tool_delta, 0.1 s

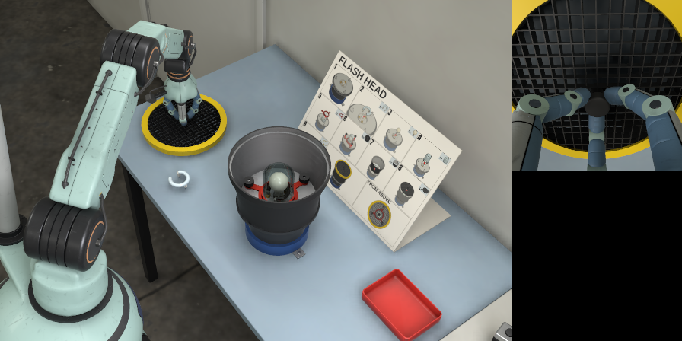R -198 1372 1407, 0 100 -1, -9 1 100, 18, tips 0 -16 146, 15 9 146, -16 9 146. Base. Camera 1408, 0 75 66, 100 0 0

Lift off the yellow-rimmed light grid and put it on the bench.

R499500503500500500514t500533477i461477462m540477462 B500500500
